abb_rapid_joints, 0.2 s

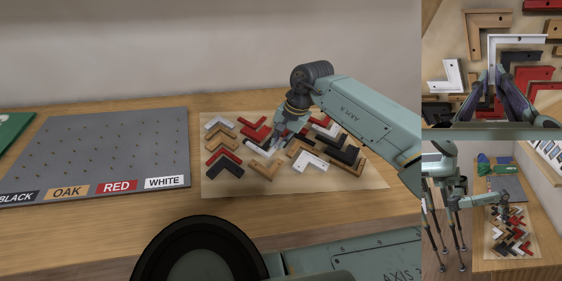R joints 98 104 -84 111 -75 90 -116, 569 -300 69, 0 0 -100, 78 63 0, 13. Torso joints 618. Base. Head -8 50. Camera 232 -11 523, 64 -9 -77, -14 -99 0
MoveAbsJ [98.4,103.7,-84.5,111.0,-75.2,89.9,-115.8], vmax, fine, tool0;
g_MoveTo 13.4;
Set_torso [618.2];
Set_base [0.0,0.0,0.0];
Set_head [-8.1,49.9];

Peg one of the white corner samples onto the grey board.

MoveAbsJ [97.5,106.5,-83.5,111.9,-72.3,89.5,-107.0], vmax, fine, tool0;
g_MoveTo 7.4;
Set_head [-8.0,49.9];
